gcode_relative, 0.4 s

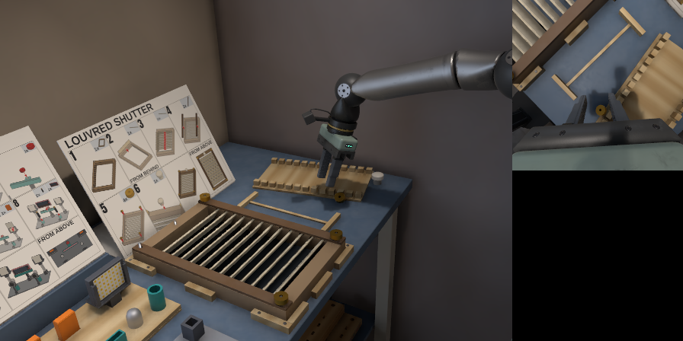R 611 -288 881, 19 23 -96, 78 -63 1, 40. Base. Camera 117 687 1459, 52 -72 -45, -83 -55 -8

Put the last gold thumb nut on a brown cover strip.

G91 G1 X-10.3 Y-14.6 Z-5.8 A-10.9 B8.2 C30.4 S40.0
